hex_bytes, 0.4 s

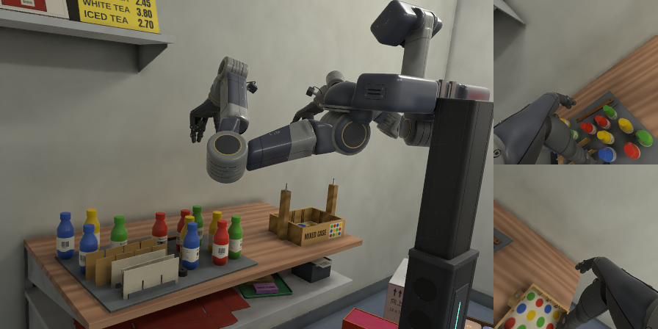R 228 174 1585, 0 100 -1, -67 1 75, 96, tips 15 -12 123, 23 106 124, 6 106 125, -10 40 66, -21 39 60. L -104 175 1247, 0 100 -1, 67 -1 -75, 96, tips 15 12 123, 23 -106 124, 6 -106 125, -10 -40 66, -21 -39 60. Base. Camera 564, 1 19 98, 100 -8 0

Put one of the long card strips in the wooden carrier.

8187E17F07F68018000008008008008008008008008008008008008008008008007E981F7FA8067FC8000008008008008008008008008008008008008008008008007EC7FE806
